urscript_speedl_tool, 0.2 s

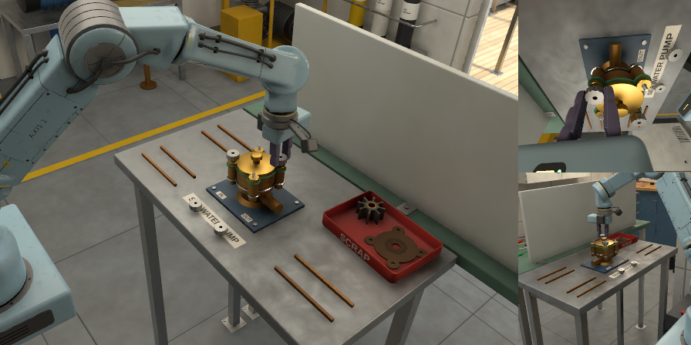R 60 599 840, 0 100 0, -67 0 -74, 25. Base. Camera 717, 3 60 80, 100 -4 0

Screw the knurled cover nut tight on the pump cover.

speedl(in_tool([-0.023, -0.004, 0.000, 0.00, -0.01, 1.98]), a=5)
rq_move(201)
set_base([0.000, 0.000, 0.00])
